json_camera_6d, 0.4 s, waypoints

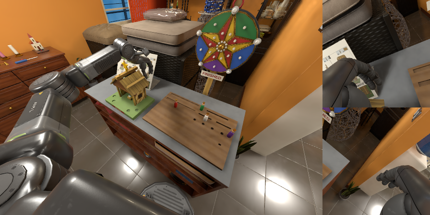R 505 -6 205, 1 68 73, 50 -64 59, 96, tips 15 -12 123, 21 106 124, 4 106 125, -13 107 122, -28 104 102. L -82 -211 682, 18 67 72, -39 72 -57, 38, tips 15 -21 125, 24 -73 125, 7 -73 125, -10 -41 66, -21 -39 59. Base. Head 20 46. Camera 609, 0 -68 -73
{"right": {"position": [0.505, -0.006, 0.205], "rotation": [-0.866, -0.362, 0.346, 0.500, -0.635, 0.588], "gripper": 0.096, "thumb": [0.015, -0.012, 0.123], "index": [0.021, 0.106, 0.124], "middle": [0.004, 0.106, 0.125], "ring": [-0.013, 0.107, 0.122], "little": [-0.028, 0.104, 0.102]}, "left": {"position": [-0.082, -0.211, 0.682], "rotation": [0.903, 0.176, -0.391, -0.388, 0.723, -0.572], "gripper": 0.038, "thumb": [0.015, -0.021, 0.125], "index": [0.024, -0.073, 0.125], "middle": [0.007, -0.073, 0.125], "ring": [-0.010, -0.041, 0.066], "little": [-0.021, -0.039, 0.059]}, "base": [0.000, 0.000, 0.000], "head": [0.349, 0.804]}

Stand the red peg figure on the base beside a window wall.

{"right": {"position": [0.506, -0.006, 0.206], "rotation": [-0.866, -0.362, 0.345, 0.500, -0.635, 0.588], "gripper": 0.096, "thumb": [0.015, -0.012, 0.123], "index": [0.021, 0.106, 0.124], "middle": [0.004, 0.106, 0.125], "ring": [-0.013, 0.107, 0.122], "little": [-0.028, 0.104, 0.102]}, "left": {"position": [0.043, -0.127, 0.715], "rotation": [0.902, -0.030, -0.432, -0.280, 0.720, -0.635], "gripper": 0.038, "thumb": [0.015, -0.021, 0.125], "index": [0.024, -0.073, 0.126], "middle": [0.007, -0.073, 0.125], "ring": [-0.010, -0.041, 0.066], "little": [-0.022, -0.039, 0.059]}, "base": [0.000, 0.000, 0.000], "head": [0.348, 0.803]}
